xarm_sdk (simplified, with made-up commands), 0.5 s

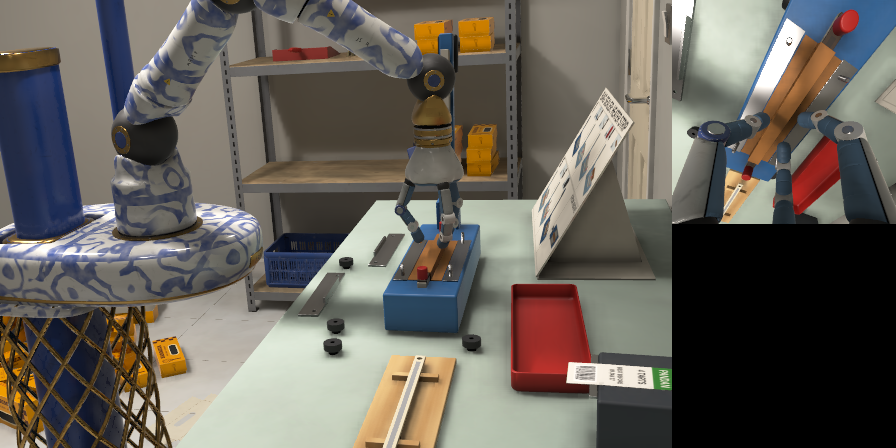R 560 -2 977, -1 0 -100, 100 0 -1, 38, tips 0 -27 147, 23 13 147, -23 13 147. Base. Camera 764 -1236 1367, -28 92 -28, 96 27 -7
arm.set_servo_cartesian([559.7, -1.6, 977.3, -179.4, -0.2, 90.3])
arm.set_gripper_position(226)
arm.move_thumb(0.0, -27.0, 146.6)
arm.move_index(23.4, 13.0, 147.0)
arm.move_middle(-23.3, 13.3, 146.6)
base.move(0.0, 0.0, 0.0)

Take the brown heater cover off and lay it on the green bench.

arm.set_servo_cartesian([561.5, -1.5, 967.2, -180.0, -0.1, 90.3])
arm.move_thumb(0.0, -27.1, 146.6)
arm.move_index(23.7, 13.1, 147.1)
arm.move_middle(-23.5, 13.2, 146.6)
base.move(0.1, 0.2, 0.0)
